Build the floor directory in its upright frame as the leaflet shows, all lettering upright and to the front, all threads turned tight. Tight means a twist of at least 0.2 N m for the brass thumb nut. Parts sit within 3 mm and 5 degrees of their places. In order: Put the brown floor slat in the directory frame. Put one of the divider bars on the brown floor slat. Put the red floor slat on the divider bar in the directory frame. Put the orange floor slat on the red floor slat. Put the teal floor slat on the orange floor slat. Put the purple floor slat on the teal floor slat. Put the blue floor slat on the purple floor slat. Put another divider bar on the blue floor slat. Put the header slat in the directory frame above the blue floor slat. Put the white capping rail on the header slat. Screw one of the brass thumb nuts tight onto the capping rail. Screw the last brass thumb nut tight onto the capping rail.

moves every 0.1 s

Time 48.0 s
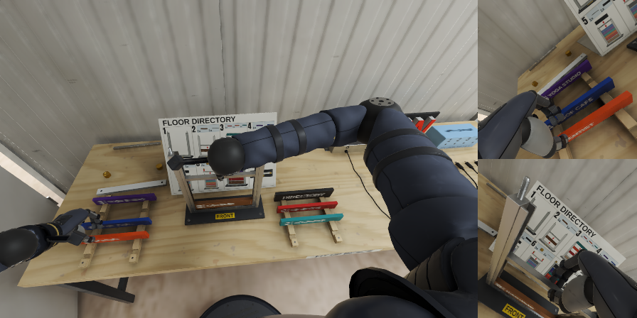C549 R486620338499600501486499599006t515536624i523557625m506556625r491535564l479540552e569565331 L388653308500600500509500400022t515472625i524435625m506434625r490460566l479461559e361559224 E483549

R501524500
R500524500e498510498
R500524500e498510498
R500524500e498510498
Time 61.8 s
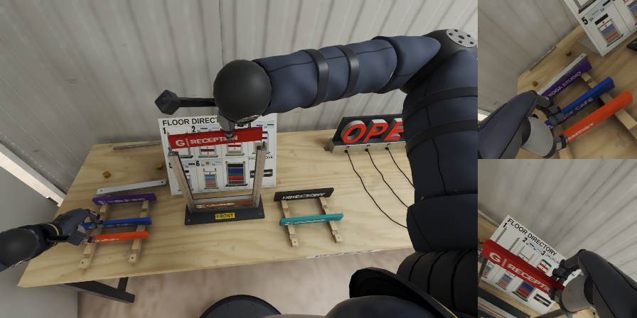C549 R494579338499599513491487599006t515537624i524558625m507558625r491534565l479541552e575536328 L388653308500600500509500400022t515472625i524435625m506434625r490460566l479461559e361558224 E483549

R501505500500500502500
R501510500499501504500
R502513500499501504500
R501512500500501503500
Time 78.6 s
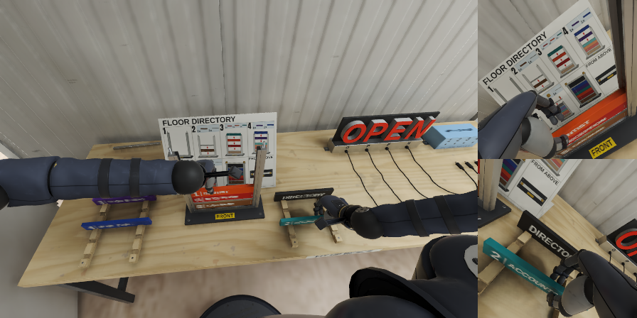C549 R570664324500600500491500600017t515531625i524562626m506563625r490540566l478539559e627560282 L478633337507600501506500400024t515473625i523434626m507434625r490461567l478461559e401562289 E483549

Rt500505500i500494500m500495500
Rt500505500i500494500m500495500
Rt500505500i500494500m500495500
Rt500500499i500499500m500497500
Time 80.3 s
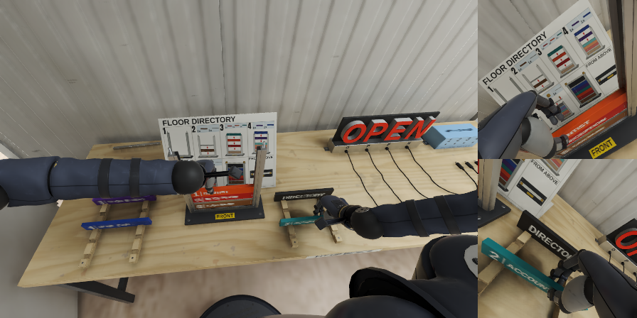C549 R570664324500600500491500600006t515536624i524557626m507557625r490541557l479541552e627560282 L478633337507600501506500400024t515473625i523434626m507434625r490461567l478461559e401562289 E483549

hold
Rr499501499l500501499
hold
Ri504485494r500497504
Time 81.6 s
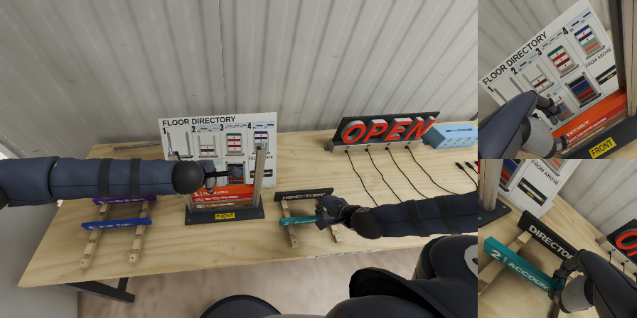C549 R570664324500600500491500600006t516537624i521558626m507558625r490534564l478542551e627559282 L478633337507600501506500400024t515473625i523434626m507434625r490461567l478461559e401562289 E483549

R500491499 L502493495
R500482499 L506487488501500500500
R499477500 L510483474505500499500
R499475502 L511485461509499499500e500500500
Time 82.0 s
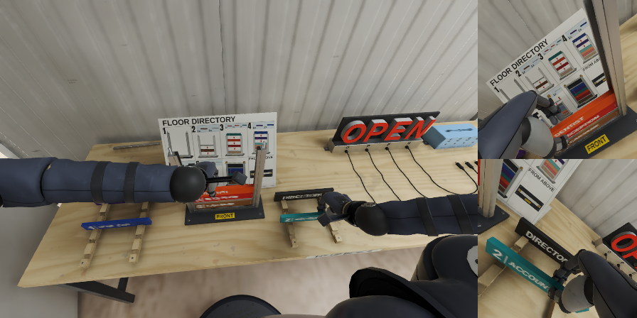C549 R570657324500600500491500600006t516537624i521558626m507558625r490534564l478542551e629557278 L481627329508600506506505400024t515473625i523434626m507434625r490460567l478461559e400561289 E483549

R497472510501500499500 L500491458511499499500e495503496
R495470520504500499500 L486498461513499499500e485509489
R490466529509500499500 L467506470515499499500e472514477
R487461533514500498500 L454511480516499500500e461513467
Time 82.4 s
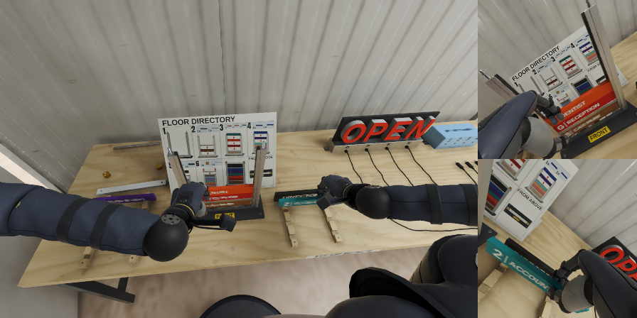C549 R567644334502600509491491599006t516537624i521558626m507558625r490534564l478542551e630555274 L472627315509596526508525404024t515473625i523434626m507434625r490460567l478461559e394564284 E483549

R483460533517500498500 L447513490513499503500e460506463
R481460531518500499500 L446513498510499505500e463499462
R480460530517500500500 L446511506506498506500e466498459
R477460529514500501500 L447510511502498506500e468498456
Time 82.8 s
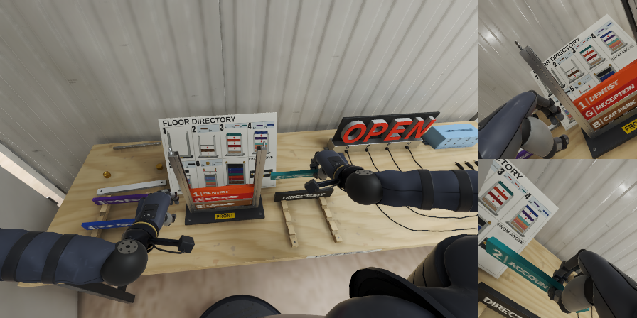C549 R560626348503594533491467594006t516537624i521558626m507558625r490534564l478542551e629556279 L449632316502592538508538408024t515473625i523434626m507434625r490460567l478461559e378565267 E483549

R473459527509499502500 L447509514501498505500
R469459523505499503500 L447508516501498505500e478495461
R466459519502499504500 L447507518501498505500e482494465
R463460516501499504500 L448507520500499505500
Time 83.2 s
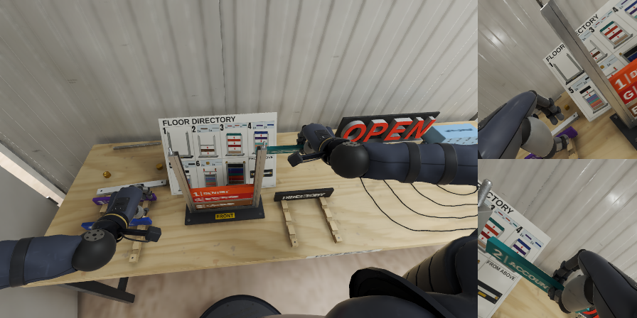C549 R548611357499592539491461592006t516537624i521558626m507558625r490534564l478542551e625556289 L430635322495592539507539408024t515473625i523434626m507434625r490460567l478461559e368563251 E483549

R461461512501499504500 L449506522496499504500
R460462509501499504500 L450507523492499502500
R458463505500499505500 L450508524487499500500
R456464502499499505500e471487535 L451509524483499498500e500485503
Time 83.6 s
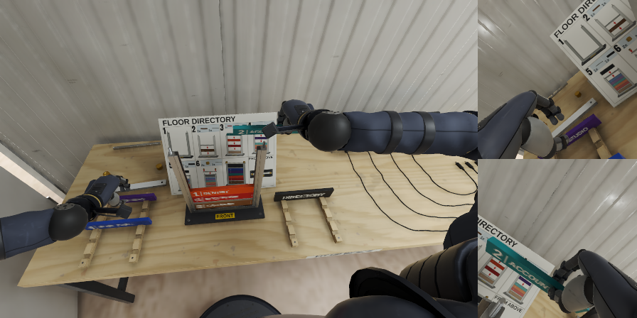C549 R528593361492591539493460591006t516537624i521558626m507558625r490534564l478542551e616554303 L405639333492596525507526404024t515473625i523434626m507434625r490460567l478461559e365557245 E483549

R456466498496499503500 L454509524482499496500e502489508
R457468495492499501500 L456512523483499494500e506489518
R456471490487499500500 L461517521487500495500e509493524
R456473485483500497500 L468522518491500496500e510502523
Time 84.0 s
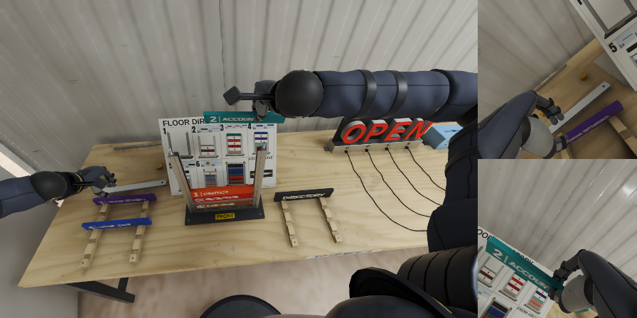C549 R510581358490596526492473596006t516537624i521558626m507558625r490534564l478542551e600545317 L388646342499600503508503400024t515473625i523434626m507434625r490460567l478461559e368553252 E483549

R458478475482500495500 L480525510495499498500e507513514
R461483466483499494500 L491522504e504517507
R471493461488499494500 L498513499
R481501463492500496500 L501504499500500500500
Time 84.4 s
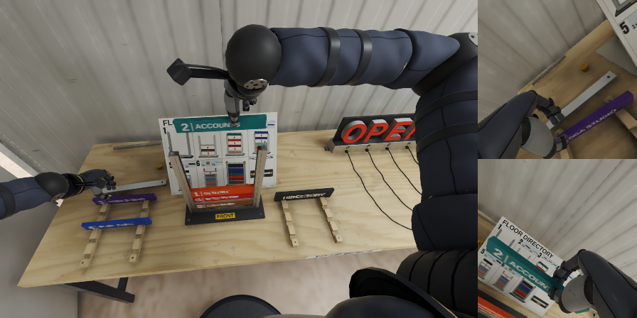C549 R496575343499600505490495599006t516537624i521558626m507558625r490534564l478542551e581536326 L385653343500600500509500400024t515473625i523434626m507434625r490460567l478461559e371558256 E483549

R491509474
R498512488498500499500
R500509497
R500503500
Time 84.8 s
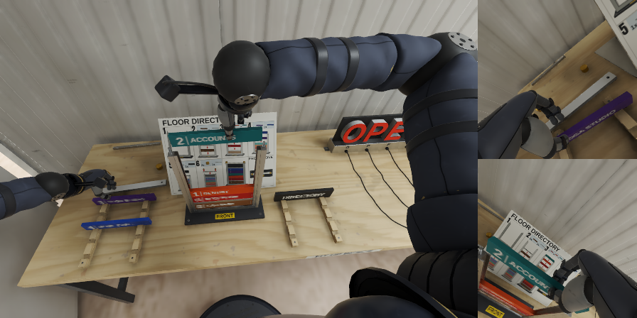C549 R494579338500600502491498600006t516537624i521558626m507558625r490534564l478542551e575536328 L384653344500600500509500400024t515473625i523434626m507434625r490460567l478461559e370558256 E483549

hold
R500500499
R500500499500500501500
R501505500501499502500
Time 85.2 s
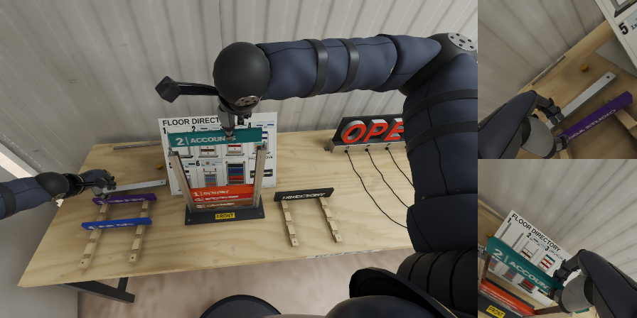C549 R494579338499600503491497600006t516537624i521558626m507558625r490534564l478542551e576537328 L385653344500600500509500400024t515473625i523434626m507434625r490460567l478461559e370558256 E483549

R502510500502498504500
R502512499502497504500
R502511499502497504500
R501510499501498503500
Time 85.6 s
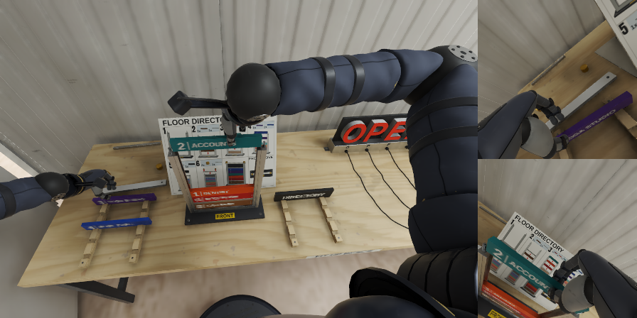C549 R494584338494600505487494599006t516537624i521558626m507558625r490534564l478542551e579541328 L384653344500600500509500400024t515473625i523434626m507434625r490460567l478461559e370558256 E483549

R500509500
R500507500e502502500
R500507500e501500500
R500506500
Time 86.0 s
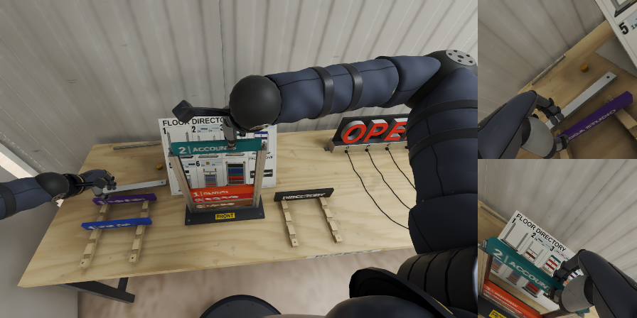C549 R494588338493600505487494599006t516537624i521558626m507558625r490534564l478542551e580542328 L385653344500600500509500400024t515473625i523434626m507434625r490460567l478461559e370558256 E483549

R501506500
R501504500
hold
hold
hold
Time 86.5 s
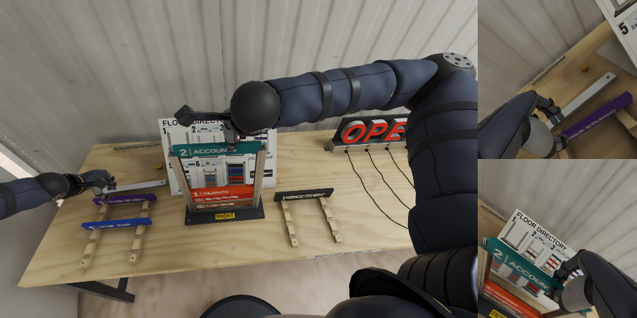C549 R494589338493600505487494599006t516537624i521558626m507558625r490534564l478542551e581543328 L385653344500600500509500400024t515473625i523434626m507434625r490460567l478461559e370558256 E483549

R500506500501500499500
R501513500501500498500
R501521500
R501526500
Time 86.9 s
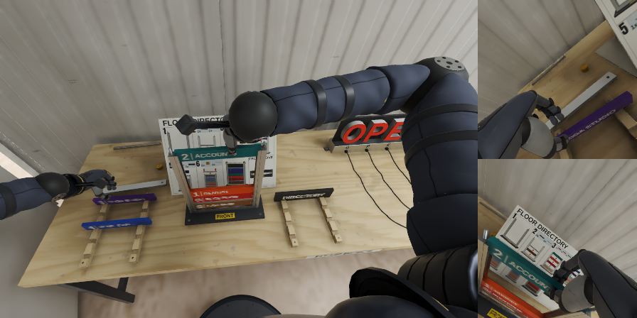C549 R495594338495600506486493599006t517537624i521558626m507558625r490534564l478542551e580546328 L385653344500600500509500400024t515473625i523434626m507434625r490460567l478461559e370558256 E483549

R501529500
R501529500
R501529500e499513501
R501529500e498513500
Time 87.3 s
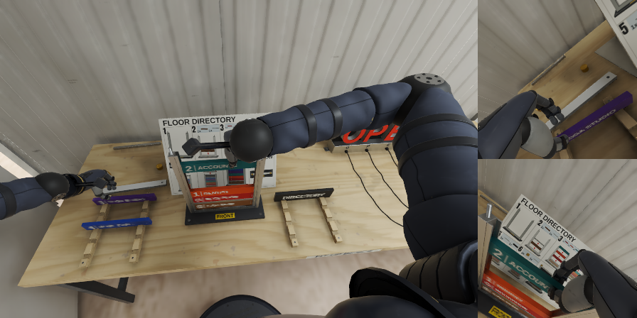C549 R494607338495600506486493599006t517537624i521558626m507558625r490534564l478542551e579553329 L385653344500600500509500400024t515473625i523434626m507434625r490460567l478461559e370558256 E483549

R501529500e497514500
R501529500
R501529500
R501529500
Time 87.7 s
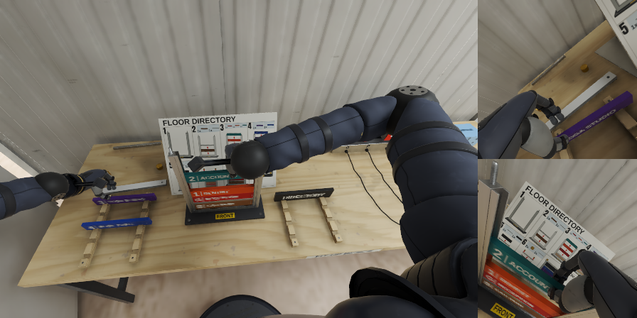C549 R495619338495600506486493599006t517537624i521558626m507558625r490534564l478542551e579559329 L385653344500600500509500400024t515473625i523434626m507434625r490460567l478461559e370558256 E483549

R501527500
R500523500
R500517500e497507500
R500510500
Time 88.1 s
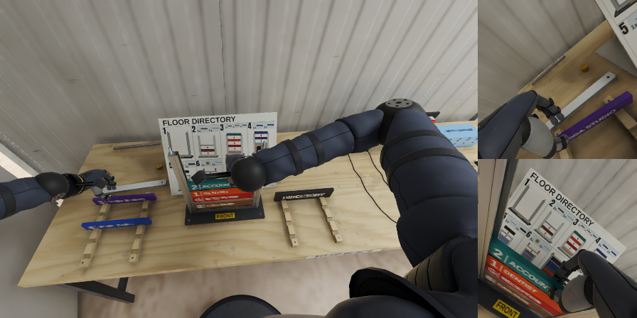C549 R494629338495600506486493599006t517537624i521558626m507558625r490534564l478542551e577564328 L385653344500600500509500400024t515473625i523434626m507434625r490460567l478461559e370558256 E483549

R500504500
hold
hold
R500501500t501518493i499491497m499492496 L500509500
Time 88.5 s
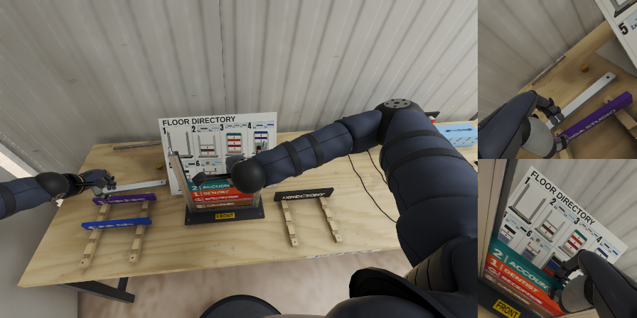C549 R494630338495600506486493599006t517537624i521558626m507558625r490534564l478542551e577565329 L384653344500600500509500400024t515473625i523434626m507434625r490460567l478461559e370558256 E483549

Rt499500500i500499500m500499500 L500518500
Rt500498500i500501500m500501500 L500523500
Rt500498500i500503500m500502500 L500522500
Rt500498500i499504500m500504500 L500517499
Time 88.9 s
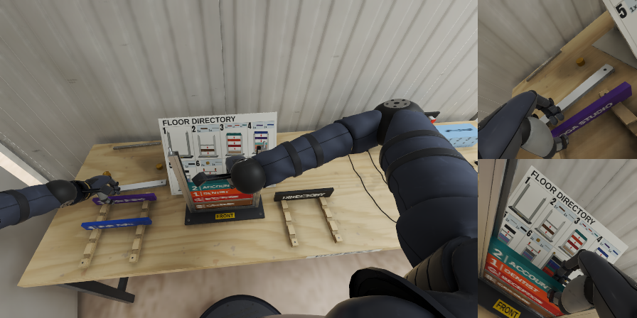C549 R494630338495600506486493599011t516534624i521561626m507560625r490534564l478542551e577565328 L385662343500600500509500400024t515473625i523434626m507434625r490460567l478461559e372563258 E483549

R500499500t500493500i500508499m500508500r500502501l500499501 L500511500
R500493500t499493500i501506499m500506500r500503500l501498505 L500505500
R500488500i501503499r500503499l500499503 L500502500
R500486500i503500500r500503500l500498505
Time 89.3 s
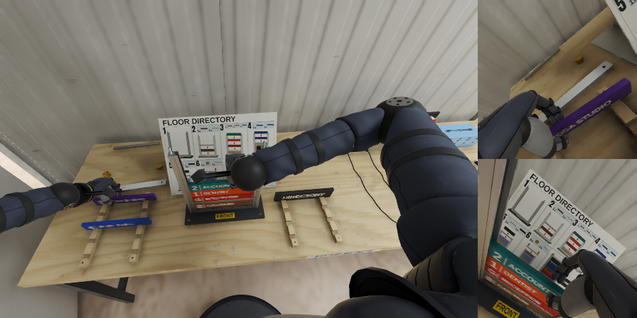C549 R494627338495600506486493599024t516528624i521567625m507567625r490537564l478541554e578564329 L385664344500600500509500400024t515473625i523434626m507434625r490460567l478461559e373566259 E483549

R500486500m499500500l500499504
R500491500
Rr500501501
Rr500501501l500500501
Rr500501501
hold
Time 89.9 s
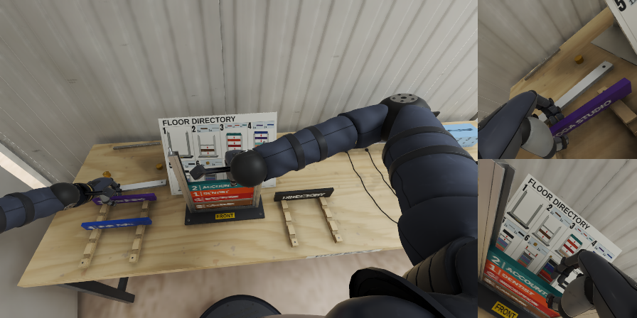C549 R494624338495600506486493599025t515527624i524566625m506567625r490539566l478539559e578562329 L385664344500600500509500400024t515473625i523434626m507434625r490460567l478461559e373566259 E483549

Rl501500501
hold
hold
R501500500
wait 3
Lt500494500i500506500m500505500
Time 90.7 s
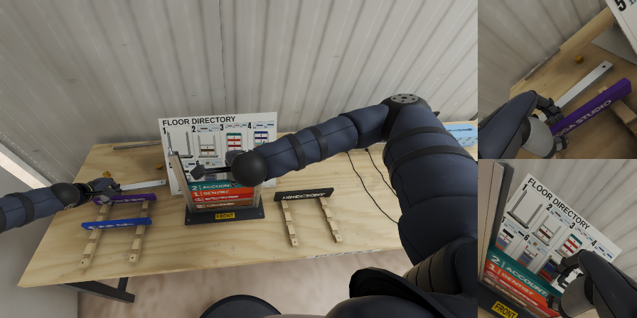C549 R494624338495600506486493599025t515527624i524566625m506567625r490540566l479539560e578562329 L384664344500600500509500400023t515473625i523434626m507434625r490460567l478461559e373566259 E483549

hold
Lt500494500i500506500m500506500
Lt500495500i500506500m500506500
Lt500495500i500506500m500506500
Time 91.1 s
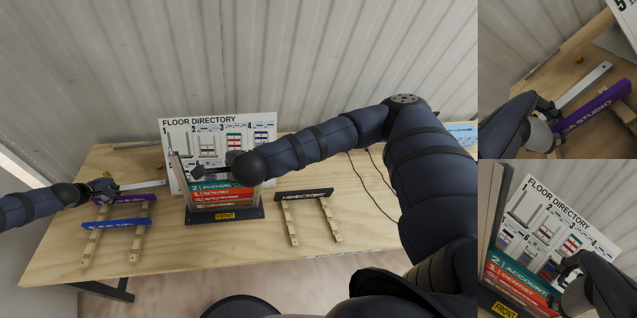C549 R494624338495600506486493599025t515527624i524566625m506567625r490540566l479539560e578562329 L384664344500600500509500400010t515466625i524441626m507441626r490460567l478461559e373566259 E483549

Lt500498499i500502499m500501499
Lt501485495i499507497m499506497r500499498l500500499
Lt503472487i497513494m499512493r500500497l501500497
Lt505464482i496518492m498517491r500500497
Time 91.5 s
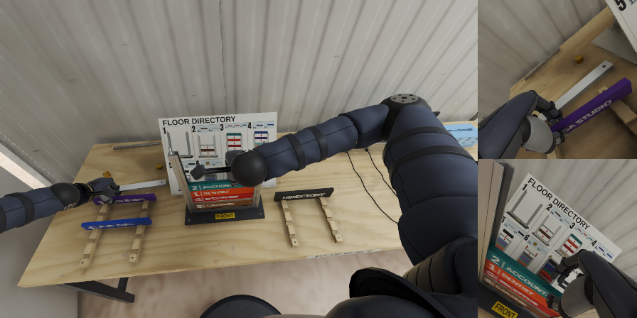C549 R494624338495600506486493599025t515527624i524566625m506567625r490540566l479539560e578562329 L385665343500600500509500400006t515463624i523442626m506442625r490460564l479461557e373566259 E483549

Lt504466483r500500497l501499497
Lt505467483i498519491m500518490r500500497
Li499519492r500500497l501499498
Lr500500497l500500498
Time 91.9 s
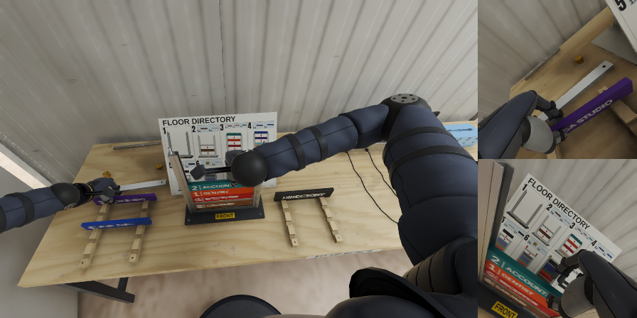C549 R494624338495600506486493599025t515527624i524566625m506567625r490540566l479539560e578562329 L384664344500600500509500400006t517463624i525443625m510443625r490460561l479460554e373566259 E483549

Lm495516492l500500498
R500500500 Lr500499497l500500498
Lr500503503
Lm502518490r500503503
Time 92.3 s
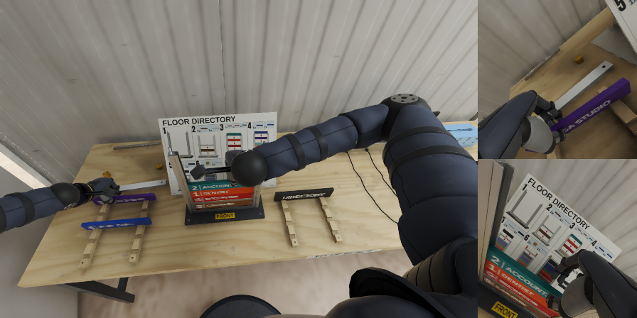C549 R494624338495600506486493599025t515527624i524566625m506567625r490540566l479539560e578562328 L385664344500600500509500400006t514463624i523442626m502442625r490461559l479460552e373566259 E483549

Lr500503503
Lr500503503
Lt504467483r500503503
Lm500517491
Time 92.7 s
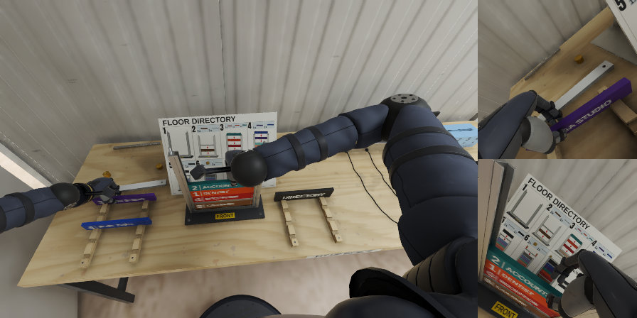C549 R494624338495600506486493599025t515527624i524566625m506567625r490540566l479539560e578562329 L384664344500600500509500400006t515463624i523442626m506442625r490466564l479460552e373566259 E483549

hold
hold
hold
hold
R497491504 L500491499
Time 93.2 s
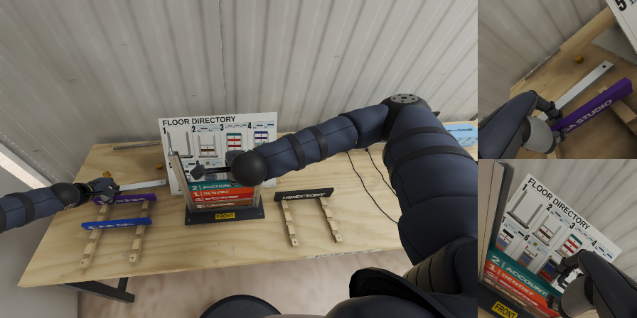C549 R494624338495600506486493599025t515527624i524566625m506567625r490540566l479539560e578562329 L385664343500600500509500400006t516463624i524443626m510442625r490466565l479460552e373566259 E483549

R494482510502500501500 L500483499
R491472519505500502500e497485502 L500477500
R491467527509500504500e499483501 L502473500
R497464533513501506500e506485498 L506464500503500502500
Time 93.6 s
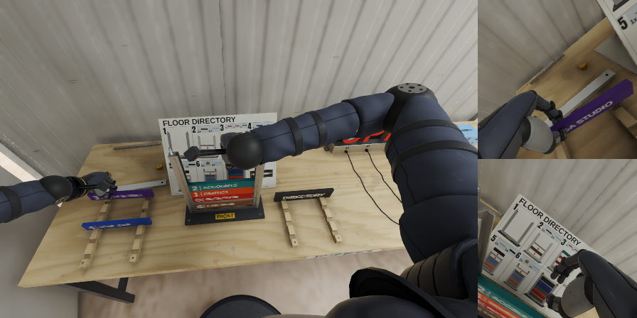C549 R491612348491598515487483598025t515527624i524566625m506567625r490540566l479539560e578557329 L385654343500600501509501400006t516463624i524443626m510442625r490466565l479460552e371561257 E483549

R506465535515501507500e517490494 L513459499506500503500
R519467533516501506500e528490490 L522456498511501504500
R532473529514501505500e537493484 L528459497515500505500
R541479525511502502500e543495479 L532462498517500506500
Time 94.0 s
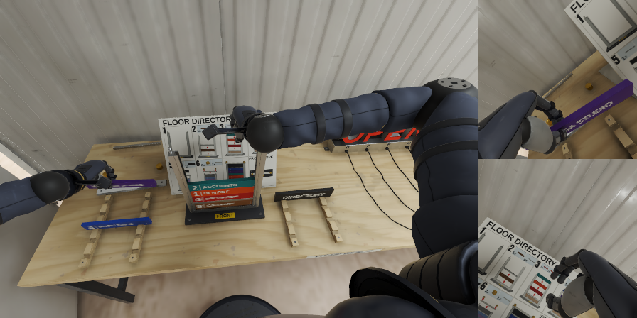C549 R500599362484592536491463592025t515527624i524566625m506567625r490540566l479539560e588553325 L394636343493598518509519402006t516463624i524443626m510442625r490466565l479460552e366558247 E483549

R547484521507502499500e542494475 L533464499518500505500
R550489517504502497500 L536465499517501503500
R551492514502502496500 L538464499515501501500
R551493512501502495500 L539463500510501499500
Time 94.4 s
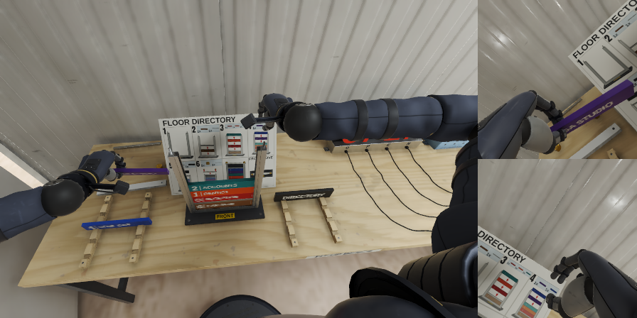C549 R518595369488591541492458590025t515527624i524566625m506567625r490540566l479539560e606551313 L407623344489592539507540408006t516463624i524443626m510442625r490466565l479460552e365562243 E483549

R552494511500502494500 L538461501505501498500e504492514
R553496510499502493500 L537460502502501497500e505486518
R553497510499503492500 L536459501500501497500e507484520
R553497508500503493500 L535458501500501496500e507481520
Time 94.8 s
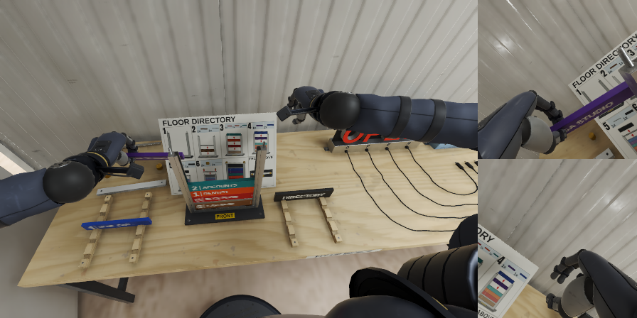C549 R544592374500591540490460591025t515527624i524566625m506567625r490540566l479539560e619551299 L425604344493590543507544410006t515463624i524443626m510442625r490466565l479460552e367558250 E483549

R552498506501502494500 L533456501500501496500
R552499506502501495500 L533457500499501497500
R549500505502501497500 L535456499498501497500
R538502502 L537460499494500496500
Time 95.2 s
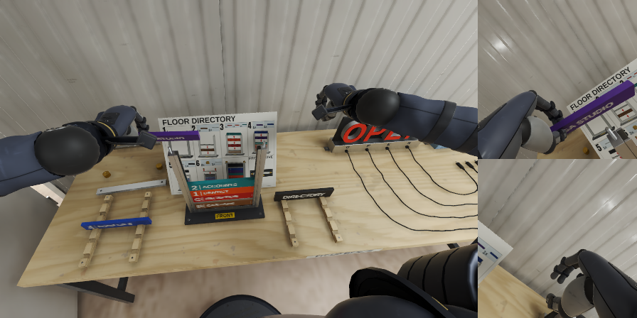C549 R563591376506590542489459590025t515527624i524566625m506567625r490540566l479539560e627553283 L438587344498591542508542410006t515463624i524443625m510442625r490466565l479460552e371548259 E483549

R526502501 L540463498489500496500e522468530
R513501501 L543471497484500497500e528465533
L545480494482501499500
R501500500 L549490492482501500500
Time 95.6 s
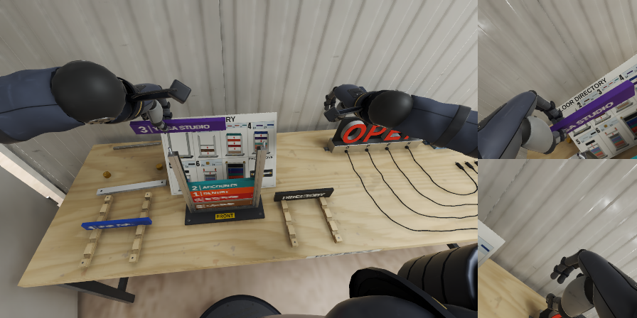C549 R570592376506590542490458590024t515527624i524566625m506567625r490540566l479539560e629553278 L458575341501598520509519402006t515463624i524443625m510442625r490466565l479460552e383536272 E483549

L550496491483500501500
L546503490487500501500e540487529
L538507491492500501500
L523511494
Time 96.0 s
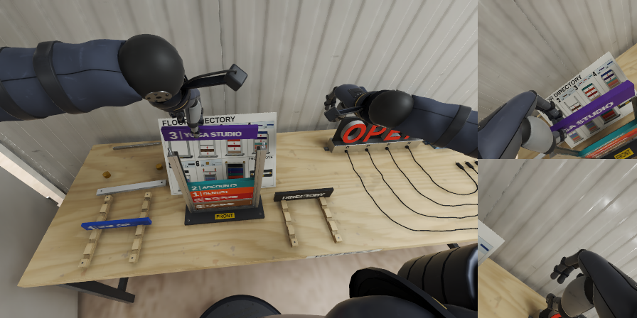C549 R570592376506590542490458590024t515527624i524566625m506567625r490540566l479539560e629553278 L476576337499600503509503400006t515463624i524443625m510442625r490466565l479460552e399530285 E483549

L510512497499500500500
L502508499
hold
L500500499
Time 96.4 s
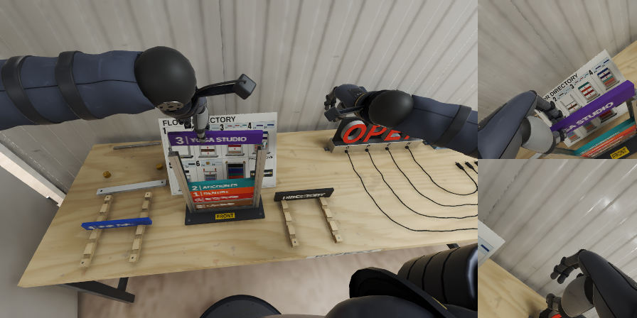C549 R570592376506590542490458590024t515527624i524566625m506567625r490540566l479539560e630553278 L478579336500600503509503400006t515463624i524443625m510442625r490466565l479460552e402532287 E483549

L500500499
L500501500500500499500
L499505500500499498500
R499500500 L499510500500498497500
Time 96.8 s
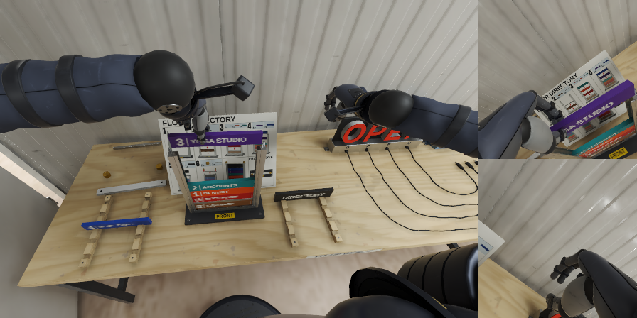C549 R570592376506590542490458590024t515527624i524566625m506567625r490540566l479539560e629553278 L478581336501600503510503401006t515463624i524443625m510442625r490466565l479460552e401533287 E483549

L499513500500498497500
L499512500501498497500
L499510499
L500507500
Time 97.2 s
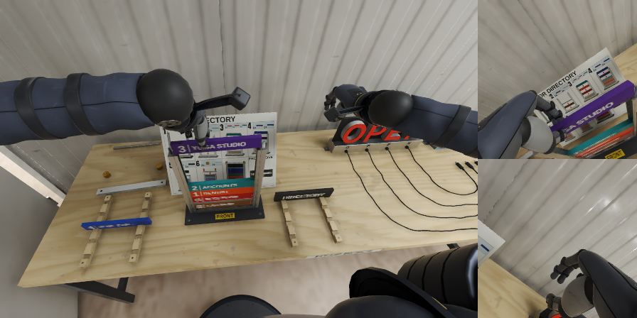C549 R570592376506590542490458590024t515527624i524566625m506567625r490540566l479539560e629553278 L477586336505600504512503401006t515463624i524443625m510442625r490466565l479460552e400536287 E483549

L500506500
L500506500
L499507500
L499506499
